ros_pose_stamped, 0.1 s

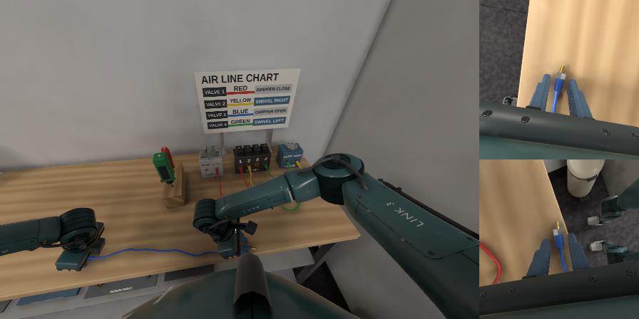R 322 2 23, 2 -44 -90, -100 -8 1, 28. L 265 480 20, -6 44 -90, 99 13 0, 28. Base. Camera 114 5 561, 76 4 -65, 5 -100 0
right_pose: {position: {x: 0.3218, y: 0.0017, z: 0.0229}, orientation: {x: 0.717, y: -0.659, z: 0.163, w: 0.159}}
right_gripper: {position: 0.0280}
left_pose: {position: {x: 0.2651, y: 0.4796, z: 0.0205}, orientation: {x: -0.641, y: -0.732, z: -0.152, w: 0.171}}
left_gripper: {position: 0.0282}
base: {forward: 0.0000, left: 0.0000, turn_left: 0.000}

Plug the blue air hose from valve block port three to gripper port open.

right_pose: {position: {x: 0.3209, y: 0.0007, z: 0.0169}, orientation: {x: 0.714, y: -0.662, z: 0.163, w: 0.160}}
right_gripper: {position: 0.0000}
left_pose: {position: {x: 0.2651, y: 0.4796, z: 0.0155}, orientation: {x: -0.644, y: -0.730, z: -0.152, w: 0.171}}
left_gripper: {position: 0.0002}
base: {forward: 0.0001, left: 0.0000, turn_left: 0.000}
